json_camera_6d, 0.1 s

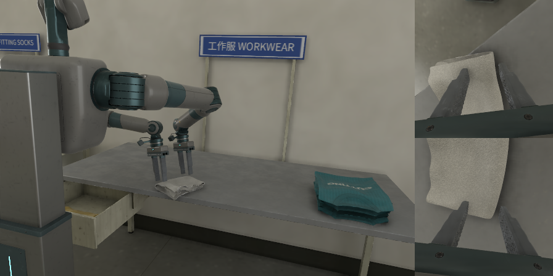R -112 185 1540, 12 99 4, -67 5 74, 54. L -233 205 1425, 12 99 4, -67 5 74, 53. Base. Camera 1375, 5 -97 -22
{"right": {"position": [-0.112, 0.185, 1.540], "rotation": [-0.730, 0.111, -0.675, -0.674, 0.050, 0.737], "gripper": 0.054}, "left": {"position": [-0.233, 0.205, 1.425], "rotation": [-0.728, 0.114, -0.676, -0.675, 0.052, 0.736], "gripper": 0.053}, "base": [0.000, 0.000, 0.000]}

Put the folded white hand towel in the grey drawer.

{"right": {"position": [-0.114, 0.205, 1.543], "rotation": [-0.729, 0.113, -0.675, -0.674, 0.049, 0.737], "gripper": 0.054}, "left": {"position": [-0.233, 0.225, 1.430], "rotation": [-0.728, 0.116, -0.675, -0.674, 0.053, 0.737], "gripper": 0.053}, "base": [0.000, 0.000, 0.000]}
